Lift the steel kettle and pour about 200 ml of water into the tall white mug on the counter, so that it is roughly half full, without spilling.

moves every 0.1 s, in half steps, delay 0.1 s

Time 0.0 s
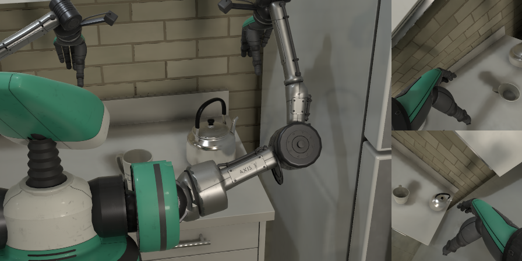C528 R532646617500600500484500599096t515488623i521606624m504606625r487607622l472604602e549665546 L425659634500600501517501401096t515512623i521394624m504394625r487393622l472396602e362645567

hold
Rt507504501i500503499m500501500
Rt537527501i501509496m500509499r500504499
Rt557557487i503525486m500522495r499513495l497504497
Rt548581466i505530479m500538483r497528485l494509493
Rt508585454i504527478m500534480r496530480l490516486
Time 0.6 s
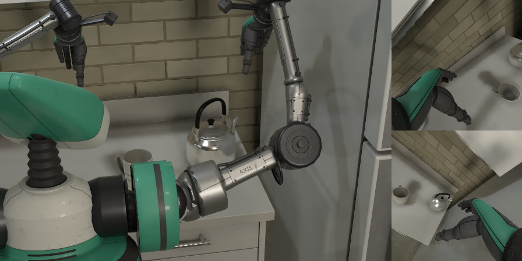C528 R532646617500600500484500599087t554515623i522616620m504618624r487612620l471605602e549665546 L425659634500600501517501401096t515512623i521394624m504394625r487393622l472396602e362645567

Rt485558465m501520484r496520485l491516485
Rt479528484i501505494m501508492r498509492l495507493
Rt490508497i500498501m500502497l498502498
Ri499482511m500490508r500496503
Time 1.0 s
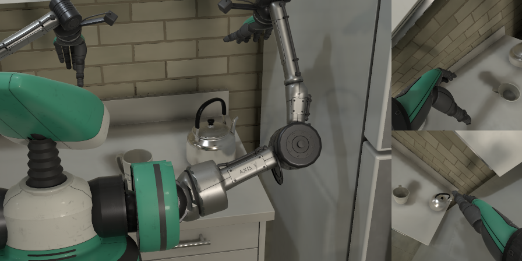C528 R532646617500600500484500599032t563599577i526640601m505652603r483643600l462620589e549665546 L425659634500600501517501401096t515512623i521394624m504394625r487393622l472396602e362645567

Rt502498501i498460509m500464517r502476513l501491505
Rt502497503i498450499m500445511r503453513l504471510
Rt502497503i499464491m500449498r503451503l506457503
Rt503496502m500471492r502465494l505465496
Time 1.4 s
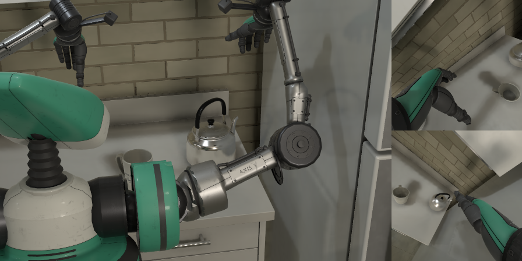C528 R532646617500600500484500599000t561599578i524597613m504614619r485615614l463605598e549665546 L425659634500600501517501401096t515512623i521394624m504394625r487393622l472396602e362645567

Rt502498500i500495497
Rt502498500m500497498r500493496
Rl501497497
R499502502499502502500 L494500498
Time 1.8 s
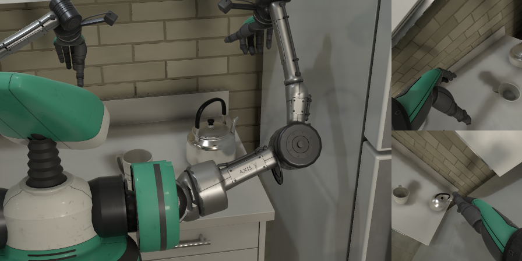C528 R532646617500600500484500599000t564596579i523580605m505585611r487580607l468571594e549665546 L425659634500600501517501401096t515512623i521394624m504394625r487393622l472396602e362645567

R498504506499506504500 L487500498
R497510515500512507500 L474498496
R495516521499518509500 L458498494
R492522529498524513500e500514510 L449498492
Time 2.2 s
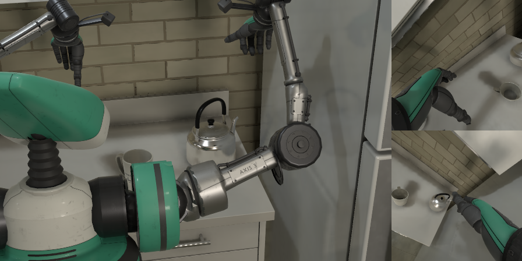C528 R532647618497600499488500599000t564596580i523580605m505585611r486579606l469568591e549665546 L422660633500600501517501401096t515512623i521394624m504394625r487393622l472396602e359646567

R490526535497528518500 L446500493
R492530539496532519500 L456500493
R493528537496532519500 L469500495
R493528537496532519500 L484498495
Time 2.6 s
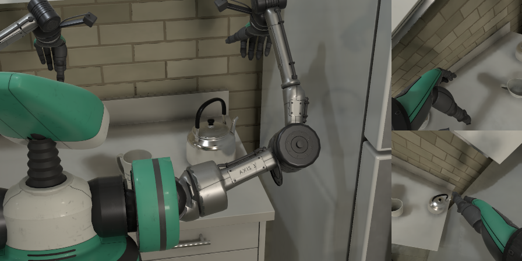C528 R529652625486599498507503600000t564596580i523580605m505585611r486579606l469568591e549667548 L412660632501600501517501401096t515512623i521394624m504394625r487393622l472396602e350647565

R493530537496532519500
R491530536497532518500 L498500499
R491530536497532518500
R491528536497532518500
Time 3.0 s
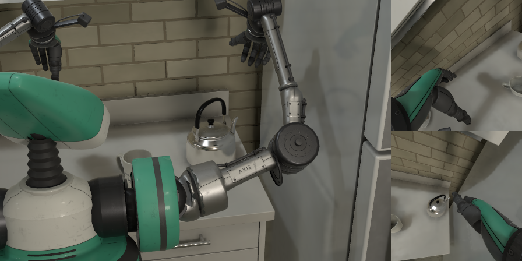C528 R527658632473596500528508596000t564596580i523580605m505585611r486579606l469568591e548668549 L410659631501600501517500401096t515512623i521394624m504394625r487393622l472396602e348648565

R490530537497532520500
R490530537497532520500
R491530536496532519500
R491528536497532518500
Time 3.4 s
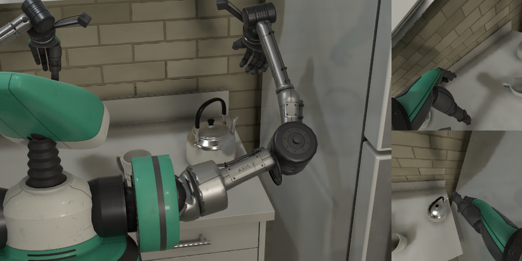C528 R525664640460592505548516587000t564596580i523580605m505585611r486579606l469568591e548669551 L410660631500600500517500401096t515512623i521394624m504394625r487393622l472396602e348648565

R490528535497532518500
R490530535497534518500
R490530535496534519500
R491530536496532519500
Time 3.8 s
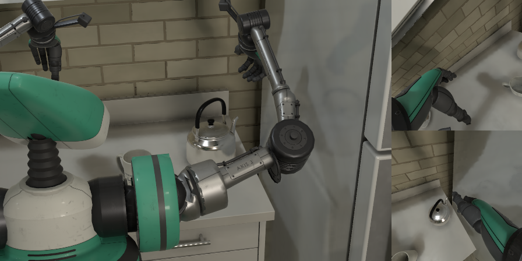C528 R522670647451586513564525573000t564596580i523580605m505585611r486579606l469568591e547669553 L410660631500600500517500401096t515512623i521394624m504394625r487393622l472396602e348648565

R490530535496532519500
R490530535497532518500
R490530535497532518500
R488528536499532519500e492492511
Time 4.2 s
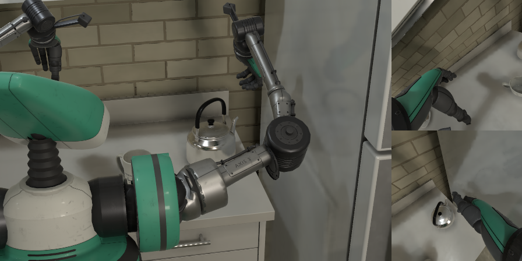C528 R520677655444580522574537556000t564596580i523580605m505585611r486579606l469568591e545669556 L410660631500600500517500401096t515512623i521394624m504394625r487393622l472396602e348648565

R490530535497532520500
R490528535496532519500
R490528535496532519500
R487522535497532518500
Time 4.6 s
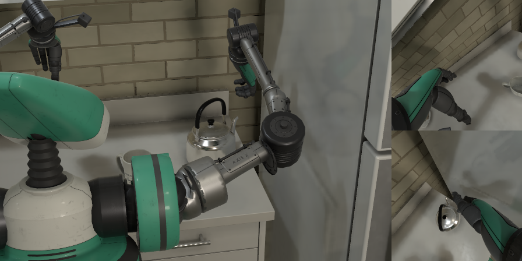C528 R518682663440572534579548538000t564596580i523580605m505585611r486579606l469568591e543668559 L410660631500600501517500401096t515512623i521394624m504394625r487393622l472396602e348648565

R487518535497532518500
R488512533497532518500
R488506533496532519500
R488502533496532519500
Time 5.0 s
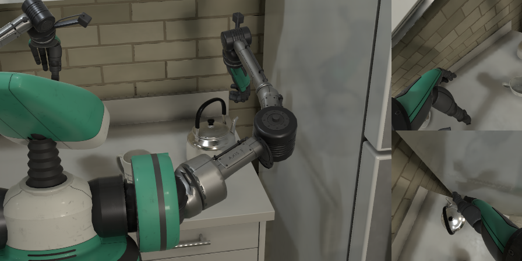C528 R515686670440566546578559518000t564596580i523580605m505585611r486579606l469568591e540667564 L410660631500600501517500401096t515512623i521394624m504394625r487393622l472396602e348648565

R487502535497532518500
R487502535497532518500
R487502535496532519500
R487500535496534519500
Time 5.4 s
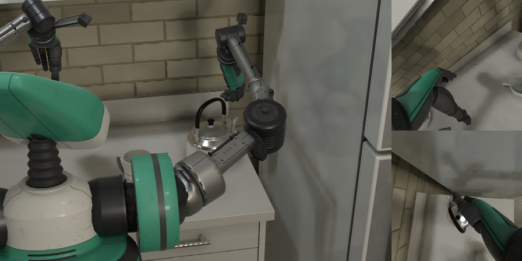C528 R513687678443559557572569499000t564596580i523580605m505585611r486579606l469568591e535665570 L410660631500600501517500401096t515512623i521394624m504394625r487393622l472396602e348648565

R485502534497534518500
R486502532498530516500
R490502527498526516500
R492500521498520513500e475490517
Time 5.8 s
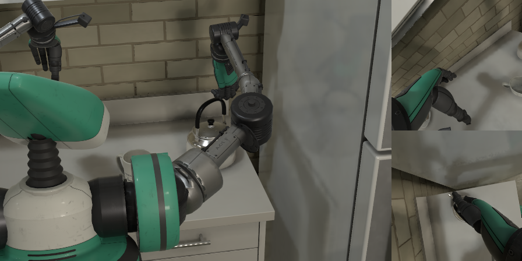C528 R510687686450554568560578482000t564596580i523580605m505585611r486579606l469568591e528664577 L410660631500600501517500401096t515512623i521394624m504394625r487393622l472396602e348648565

R494498515499514509500
R497498508499508504500
hold
hold
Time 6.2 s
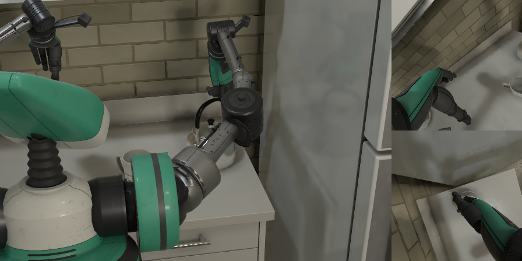C528 R509687689454552572552581474000t564596580i523580605m505585611r486579606l469568591e524663580 L410660631500600500517500401096t515512623i521394624m504394625r487393622l472396602e348648565

hold
R502502494
R504508488
R508518479501502498500
R512528474
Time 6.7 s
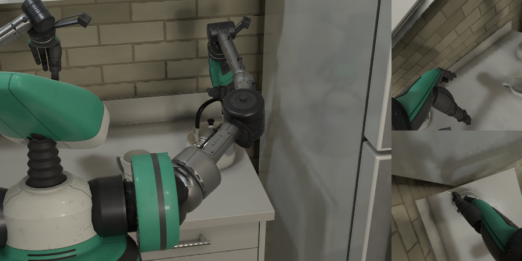C528 R509688688455552572552581474000t564596580i523580605m505585611r486579606l469568591e526663579 L410660631500600500517500401096t515512623i521394624m504394625r487393622l472396602e348648565

R512538477
R507544483
R502550494
R496552502
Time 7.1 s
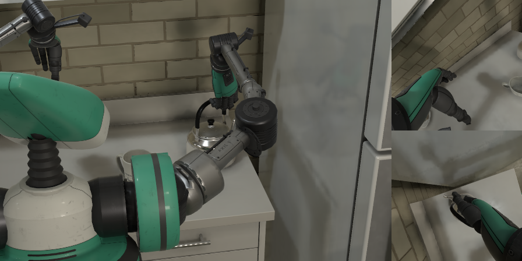C528 R512695684456552573552581474000t564596580i523580605m505585611r486579606l469568591e532667574 L410660631500600500517500401096t515512623i521394624m504394625r487393622l472396602e348648565

R487542511
R480526517
R474508526
R469500529
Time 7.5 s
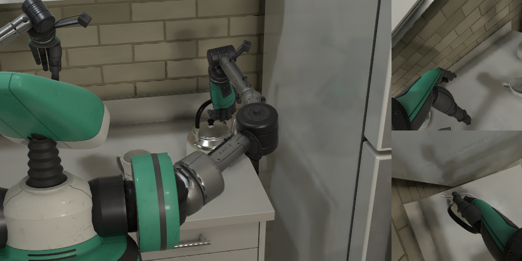C528 R510704686455552573552581474000t564596580i523580605m505585611r486579606l469568591e532670575 L410660631500600500517500401096t515512623i521394624m504394625r487393622l472396602e348648565

R469492529
R473492527
R480492520
R486494512
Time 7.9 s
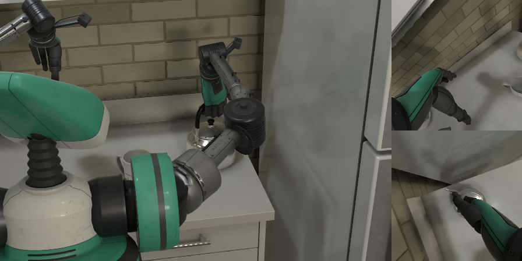C528 R504703692455552573552581474000t564596580i523580605m505585611r486579606l469568591e525669581 L410660631500600500517500401096t515512623i521394624m504394625r487393622l472396602e348648565

R494496505
hold
R500498500
Ri499493496m500491496r501491496l500494497
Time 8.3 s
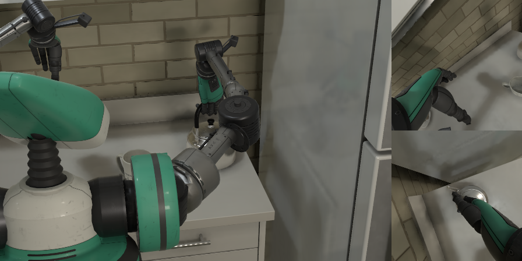C528 R502703693455552573552581474000t564596580i523580605m505585611r486579606l469569591e522669582 L410660631500600500517500401096t515512623i521394624m504394625r487393622l472396602e348648565

Ri499487493m500485493r501486492l501490493
Ri499488492m500486492r501487492l501490493
Ri500489491m500488491r501489491l500500501
Ri500502502m500490490r500490490
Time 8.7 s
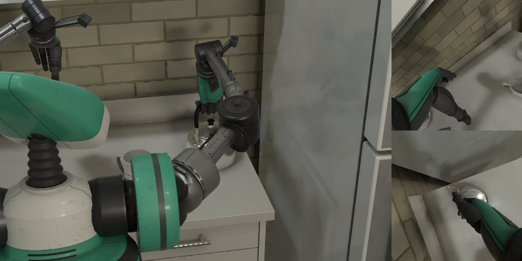C528 R502703694456552573552581474000t564596580i522568597m505569603r488564598l470559585e522669582 L410660631500600500517500401096t515512623i521394624m504394625r487393622l472396602e348648565

Rm500491489r500492489
Rm501492489r500493489
Rm501493489r500494489
Rm501493488r500494489
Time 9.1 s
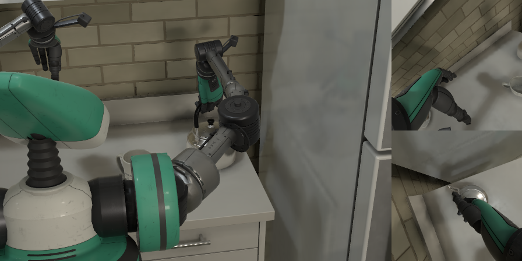C528 R502703693455551573552581474000t564596580i522571600m505557588r488553583l469563589e523669582 L410660631500600501517500401096t515512623i521394624m504394625r487393622l472396602e348648565

Rm500494488r500494488
Rm500494488r500501501
Ri500497498m499500500r500500499l500497498
Rt498501500i500496497m500500499r500500499
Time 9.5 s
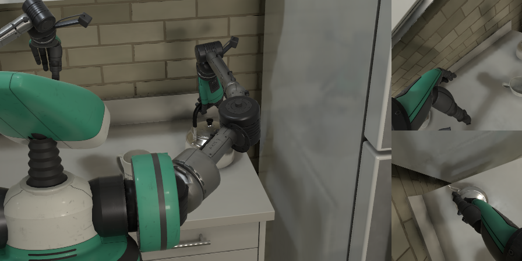C528 R502703694455551573552582475000t564596580i522571600m505550574r488549576l469563588e523669582 L410660631500600500517500401096t515512623i521394624m504394625r487393622l472396602e348648565

Rt496502500i500495497r500499498l501497498
Rt495503499i500495496r500499498l501497497
Rt495502499i500494495m500500497r500499497l501496497
Rt496502499i500495495l500497497
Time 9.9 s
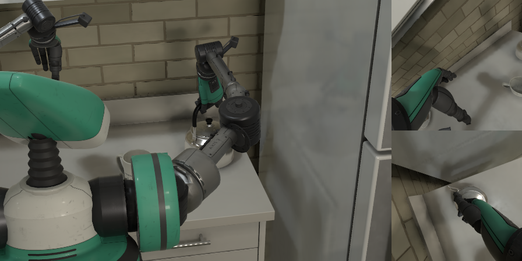C528 R502703694455551574552582475000t560598579i522564595m505551575r488549574l470558585e523669582 L410660631500600500517500401096t515512623i521394624m504394625r487393622l472396602e348648565

Rt497501499m500499496r500499497l500498498
Rt497501499i500497497m500500496r500499497l500498499
Ri500497497l500498499
Ri500497497m500500496r500500497
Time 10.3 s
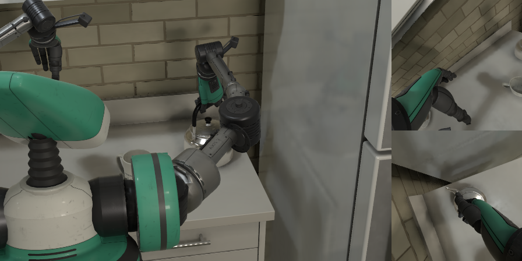C528 R502703694455551574552582475000t555600578i522561591m505551571r488549571l470555583e523669582 L410660631500600500517500401096t515512623i521394624m504394625r487393622l472396602e348648565

Rt499500500i500497497l500498499
R499492494497500500500i500497497m500500496r500500497l500499499
R499488494494498501500i500497497r500500497l500499499
R499486492492494501500i500497497m500500497l500499499
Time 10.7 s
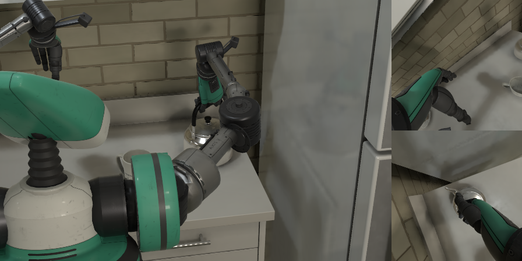C528 R502703694455551573551582475000t554600578i522558588m505552569r488549569l470553581e523669582 L410660632500600500517500401096t515512623i521394624m504394625r487393622l472396602e348648565

R497482490490490503500i500497496m500500497r500500497l500499499
R496482485487488501500m500500497l500499498
R494480481487484498500i500498496m500500497r500500497e481482509 Le502500501
R494476474485480494500i500498496m500500497r500500497
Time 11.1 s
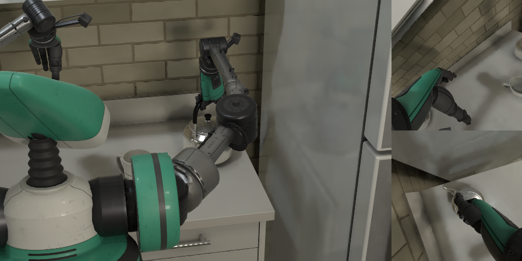C528 R501701692449554567552581473000t554600578i522555584m505552567r488549566l470552580e521668583 L410660632500600500517500401096t515512623i521394624m504394625r487393622l472396602e348648565

R495478469483476490500m500500497l500499498
R493482465483472485500i500498496m500500497r500500497
R493488462484470481500m500500497l500499498
R495488459485470479500i500498496m500500497r500500497
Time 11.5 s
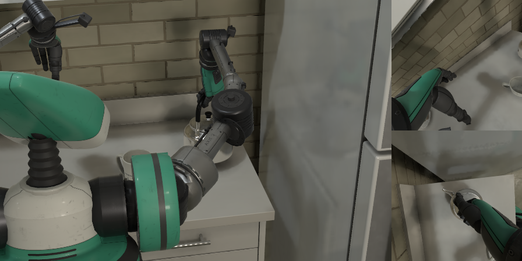C528 R500699686442563552561575476000t554600578i522553580m505551565r488549564l470552578e519665584 L410660631500600500517500401096t515512623i521394624m504394625r487393622l472396602e348648565

R494488458487470478500m500500497l500499498
R491488459487470478500i500499496m500500497r500500497
R491490459488470476500i500499496m500501497l500499498
R491488459489470477500m500501497
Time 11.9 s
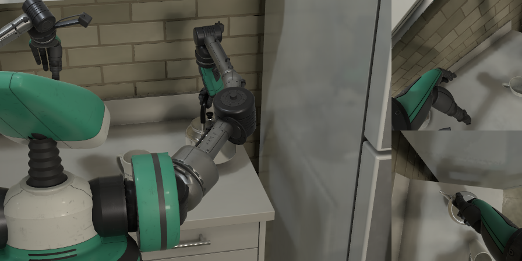C528 R499698678443575534575564486000t554600578i522552576m505550564r488549562l471550576e520663583 L410660631500600500517500401096t515512623i521394624m504394625r487393622l472396602e348648565

R492484460491470476500i500499496m500501497r500500497l500499498
R491482461492470477500m500501497
R493482462495470476500i500499497m500501497l500499498e510482483
R494480461496470475500i500499497m500501497
